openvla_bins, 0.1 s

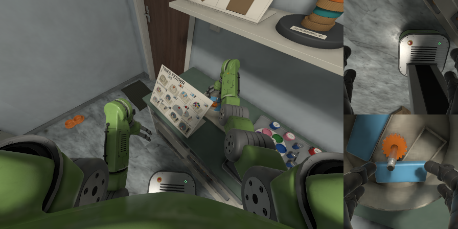R 326 -136 848, 1 49 87, -96 -23 14, 63, tips 18 -39 147, 18 39 147, -18 62 147, -18 -62 147. L -195 118 635, 0 53 85, 100 5 -3, 126, tips 18 74 147, 18 -74 147, -18 -74 147, -18 74 147. Base. Camera 731, 0 -53 -85

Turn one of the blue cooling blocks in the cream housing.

128 131 134 128 128 128 127 128 128 128 128 128 128 128 128 128 128 128 128 128 128 128 128 128 128 255 128 128 128 128 128 128 128 128 128 128 128 128 128 128 128
